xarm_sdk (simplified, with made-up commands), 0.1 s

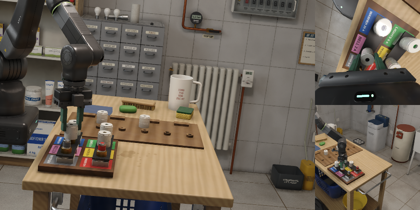R 349 -358 951, 0 0 -100, 86 50 0, 40. Base. Camera 502 -1957 1447, 7 97 -24, 99 -4 10
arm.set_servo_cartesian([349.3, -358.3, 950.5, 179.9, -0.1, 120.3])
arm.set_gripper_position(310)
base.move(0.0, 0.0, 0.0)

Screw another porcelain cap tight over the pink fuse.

arm.set_servo_cartesian([348.5, -357.6, 946.3, 179.9, -0.1, 120.3])
arm.set_gripper_position(233)
